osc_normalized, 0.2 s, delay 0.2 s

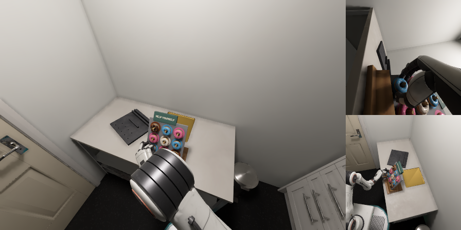R 224 606 102, 77 37 -51, -6 85 52, 48, tips 21 31 176, 34 100 178, 9 100 178, -14 58 89, -30 56 81. Base. Head 42 45. Camera 0 214 848, 53 48 -70, 67 -74 0

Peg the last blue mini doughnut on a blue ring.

[0.000, 0.000, 0.000, 0.000, 0.000, 0.000, 0.28, -0.002, -0.018, -0.001, 0.001, 0.014, 0.001, 0.000, 0.009, 0.000, 0.000, 0.000, 0.000, 0.000, 0.000, 0.000, 0.000, 0.000, 0.000, 0.000, 0.000]
